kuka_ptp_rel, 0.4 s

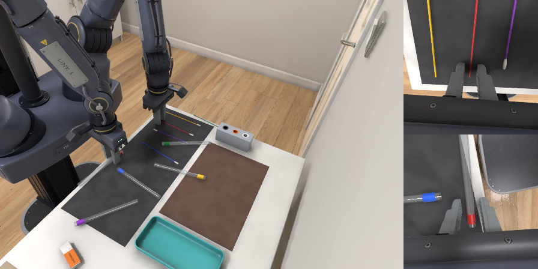R joints -49 45 -17 126 -13 23 146, 303 -27 16, 0 -1 -100, -99 14 0, 26. L joints -10 31 -10 132 -42 23 39, 326 194 12, 0 0 -100, -3 -100 0, 17. Torso joints 493. Camera 752 -396 651, -29 65 -70, 88 46 6

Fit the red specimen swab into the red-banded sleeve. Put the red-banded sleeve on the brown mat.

R: GRIP(0.3)
L: PTP_REL {A1 0.03, A2 -0.23, A3 0.11, A4 0.02, A5 0.14, A6 0.21, A7 -0.14}
L: GRIP(0.4)
